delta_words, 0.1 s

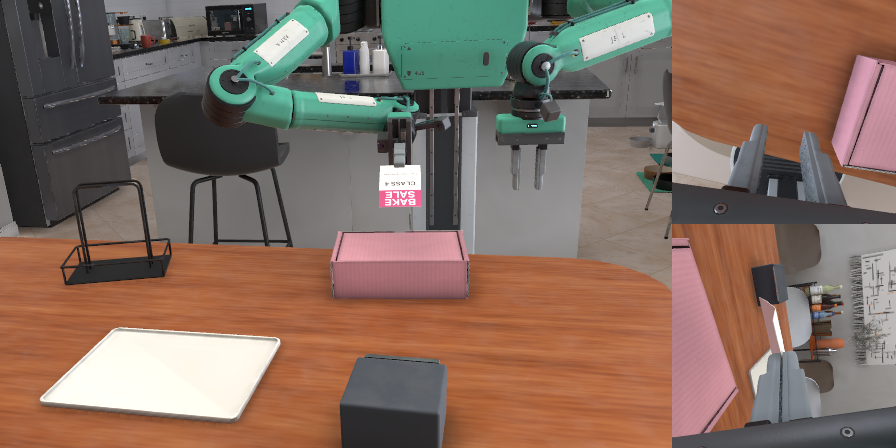R 107 322 1232, -10 26 -96, -3 -97 -25, 0. L 327 342 1145, 0 100 0, -99 0 11, 28. Base. Camera 542, -2 33 94, 100 5 0

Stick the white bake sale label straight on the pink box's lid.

R down 16 open 2 L right 0 B500500500
